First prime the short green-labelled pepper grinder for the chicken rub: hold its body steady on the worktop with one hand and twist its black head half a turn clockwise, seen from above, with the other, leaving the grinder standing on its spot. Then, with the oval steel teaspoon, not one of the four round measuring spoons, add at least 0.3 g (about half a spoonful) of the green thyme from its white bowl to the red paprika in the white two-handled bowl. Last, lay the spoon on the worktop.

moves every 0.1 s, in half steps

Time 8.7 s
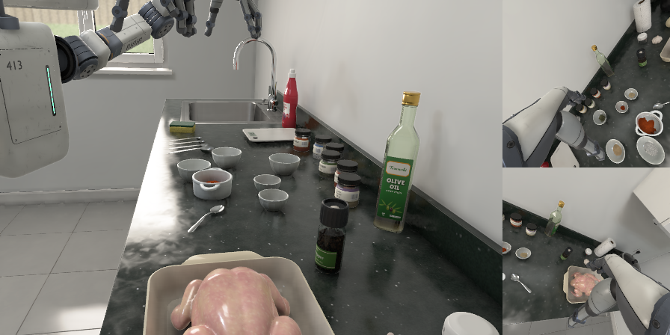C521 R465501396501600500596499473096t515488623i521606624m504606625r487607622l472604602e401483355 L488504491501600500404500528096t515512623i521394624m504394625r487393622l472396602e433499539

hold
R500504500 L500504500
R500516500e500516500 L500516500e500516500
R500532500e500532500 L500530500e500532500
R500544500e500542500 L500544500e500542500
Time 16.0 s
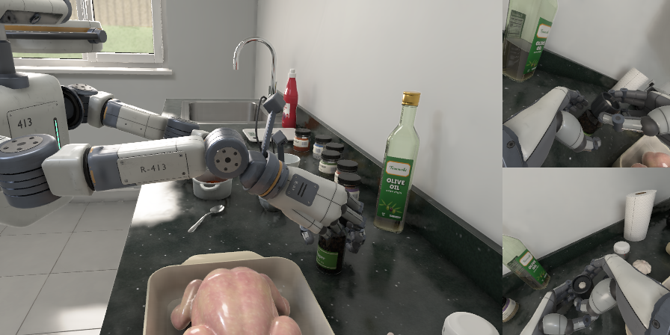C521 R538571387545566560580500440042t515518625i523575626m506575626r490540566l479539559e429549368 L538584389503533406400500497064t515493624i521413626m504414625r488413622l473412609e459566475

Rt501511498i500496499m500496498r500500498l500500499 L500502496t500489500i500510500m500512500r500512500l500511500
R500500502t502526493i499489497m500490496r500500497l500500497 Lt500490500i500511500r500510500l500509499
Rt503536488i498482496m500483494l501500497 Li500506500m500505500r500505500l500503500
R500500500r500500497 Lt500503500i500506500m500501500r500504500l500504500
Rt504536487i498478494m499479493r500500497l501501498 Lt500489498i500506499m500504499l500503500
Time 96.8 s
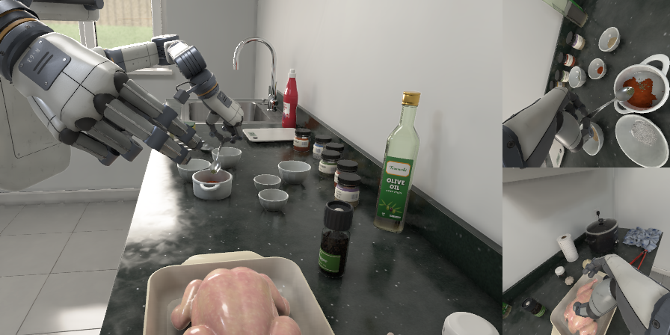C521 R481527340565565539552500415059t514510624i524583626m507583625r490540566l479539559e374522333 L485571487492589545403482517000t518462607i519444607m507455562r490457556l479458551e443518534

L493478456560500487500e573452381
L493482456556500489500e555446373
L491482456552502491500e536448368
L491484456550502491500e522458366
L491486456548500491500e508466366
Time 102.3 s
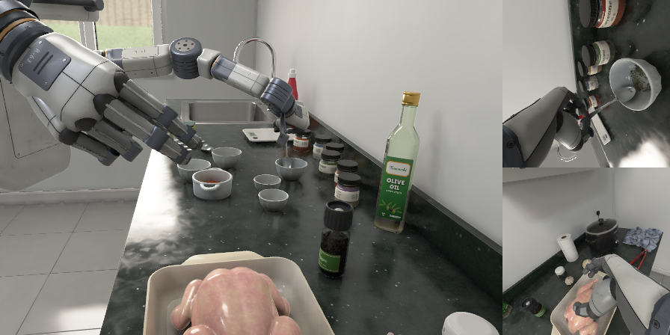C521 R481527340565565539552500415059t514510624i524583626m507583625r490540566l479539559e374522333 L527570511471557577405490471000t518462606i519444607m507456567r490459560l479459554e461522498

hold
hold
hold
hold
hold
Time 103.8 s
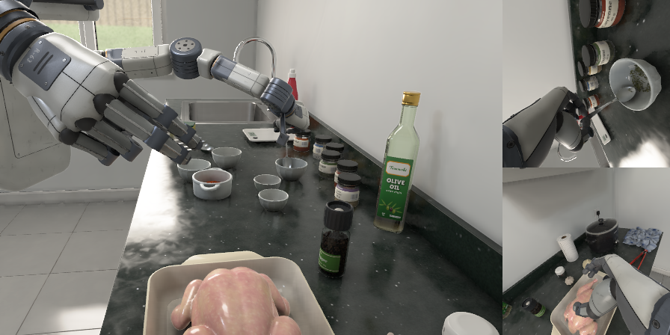C521 R481527340565565539552500415059t514510624i524583626m507583625r490540566l479539559e374522333 L527570511471557577405490471000t518462606i519444607m507456567r490459560l479459554e461522498

hold
hold
hold
hold
hold
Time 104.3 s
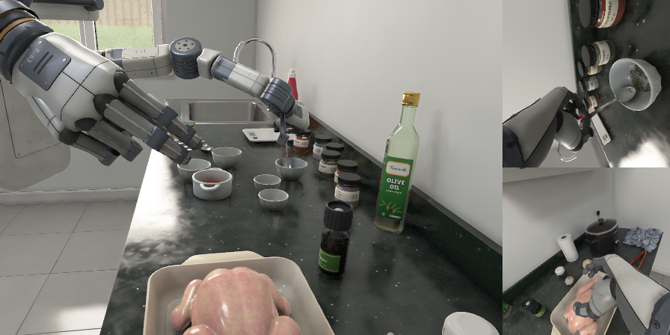C521 R481527340565565539552500415059t514510624i524583626m507583625r490540566l479539559e374522333 L527570511471557577405490471000t518462606i519444607m507456567r490459560l479459554e461522498

hold
hold
hold
hold
hold
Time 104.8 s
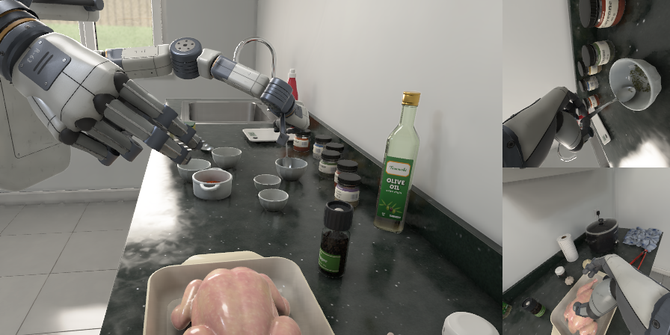C521 R481527340565565539552500415059t514510624i524583626m507583625r490540566l479539559e374522333 L527570511471557577405490471000t518462606i519444607m507456567r490459560l479459554e461522498

hold
hold
hold
hold
hold
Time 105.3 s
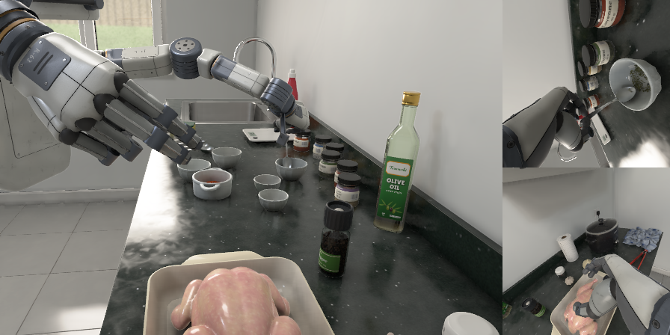C521 R481527340565565539552500415059t514510624i524583626m507583625r490540566l479539559e374522333 L527570511471557577405490471000t518462606i519444607m507456567r490459560l479459554e461522498

hold
hold
hold
hold
hold
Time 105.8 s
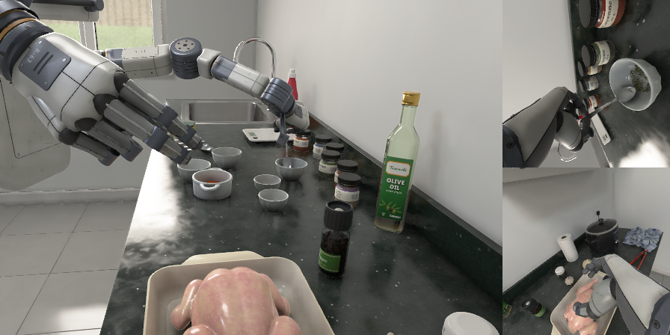C521 R481527340565565539552500415059t514510624i524583626m507583625r490540566l479539559e374522333 L527570511471557577405490471000t518462606i519444607m507456567r490459560l479459554e461522498

hold
hold
hold
hold
hold
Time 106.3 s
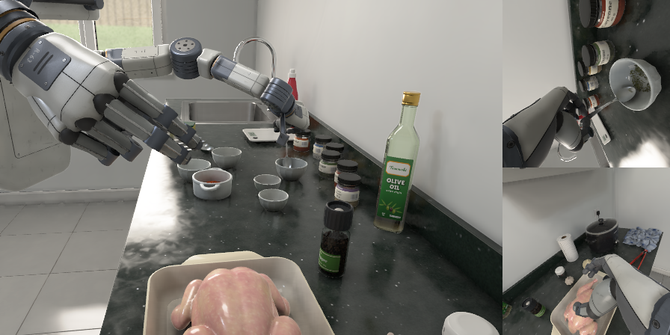C521 R481527340565565539552500415059t514510624i524583626m507583625r490540566l479539559e374522333 L527570511471557577405490471000t518462606i519444607m507456567r490459560l479459554e461522498

hold
hold
hold
hold
hold
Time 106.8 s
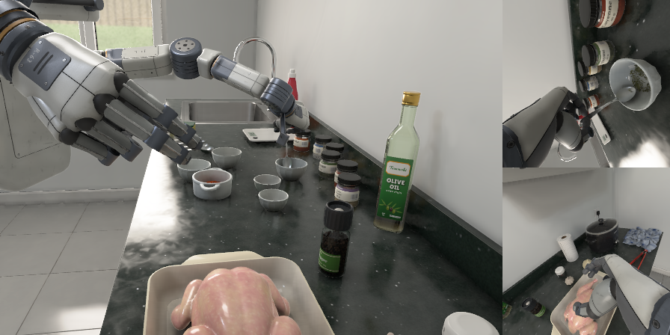C521 R481527340565565539552500415059t514510624i524583626m507583625r490540566l479539559e374522333 L527570511471557577405490471000t518462606i519444607m507456567r490459560l479459554e461522498

hold
hold
hold
hold
hold
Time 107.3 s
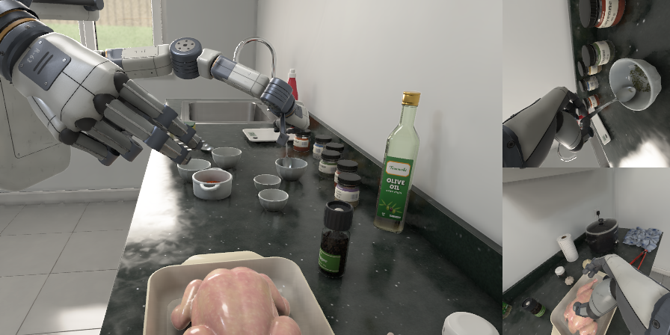C521 R481527340565565539552500415059t514510624i524583626m507583625r490540566l479539559e374522333 L527570511471557577405490471000t518462606i519444607m507456567r490459560l479459554e461522498

hold
hold
hold
hold
hold
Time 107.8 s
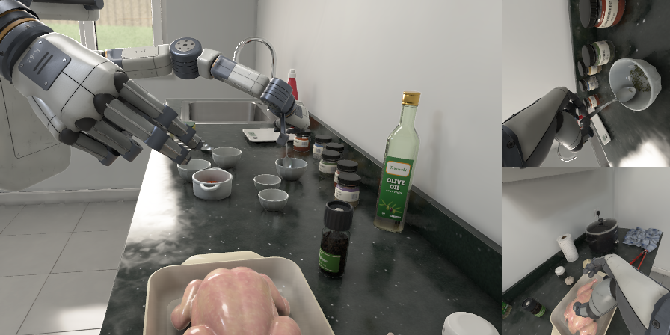C521 R481527340565565539552500415059t514510624i524583626m507583625r490540566l479539559e374522333 L527570511471557577405490471000t518462606i519444607m507456567r490459560l479459554e461522498

hold
hold
hold
hold
hold
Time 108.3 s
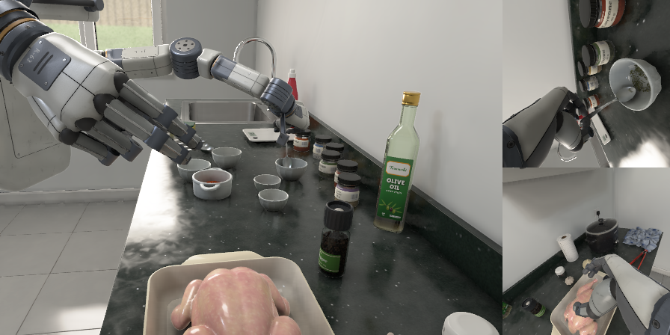C521 R481527340565565539552500415059t514510624i524583626m507583625r490540566l479539559e374522333 L527570511471557577405490471000t518462606i519444607m507456567r490459560l479459554e461522498

hold
hold
hold
hold
hold
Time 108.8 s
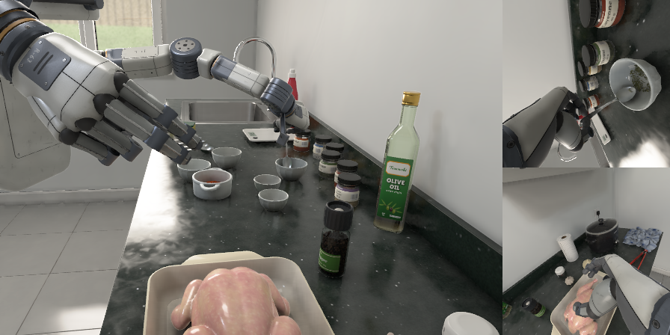C521 R481527340565565539552500415059t514510624i524583626m507583625r490540566l479539559e374522333 L527570511471557577405490471000t518462606i519444607m507456567r490459560l479459554e461522498

hold
hold
hold
hold
hold
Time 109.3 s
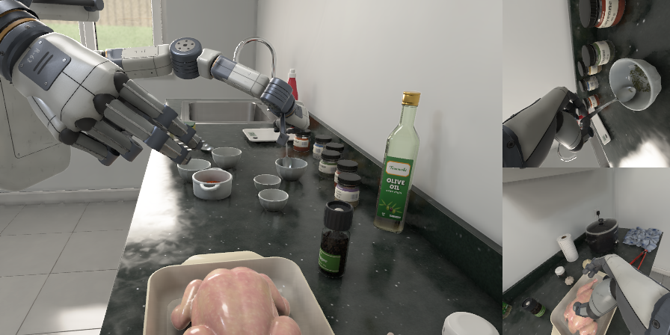C521 R481527340565565539552500415059t514510624i524583626m507583625r490540566l479539559e374522333 L527570511471557577405490471000t518462606i519444607m507456567r490459560l479459554e461522498

hold
hold
hold
hold
hold
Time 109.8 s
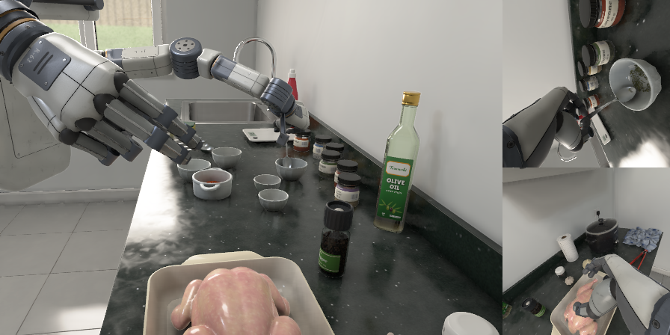C521 R481527340565565539552500415059t514510624i524583626m507583625r490540566l479539559e374522333 L527570511471557577405490471000t518462606i519444607m507456567r490459560l479459554e461522498

hold
hold
hold
hold
hold
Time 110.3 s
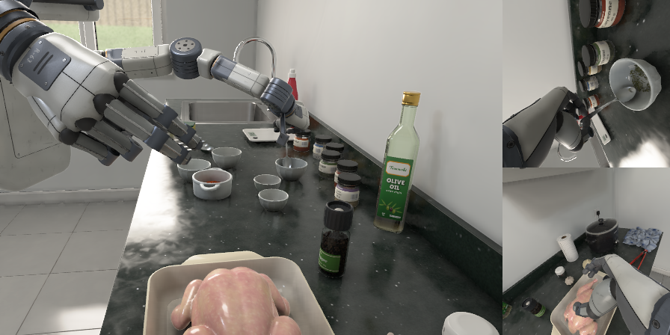C521 R481527340565565539552500415059t514510624i524583626m507583625r490540566l479539559e374522333 L527570511471557577405490471000t518462606i519444607m507456567r490459560l479459554e461522498

hold
hold
hold
hold
hold
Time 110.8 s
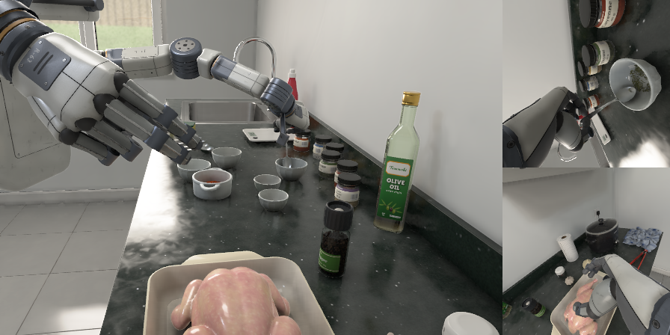C521 R481527340565565539552500415059t514510624i524583626m507583625r490540566l479539559e374522333 L527570511471557577405490471000t518462606i519444607m507456567r490459560l479459554e461522498

hold
hold
Lt500497498i501504498
hold
hold
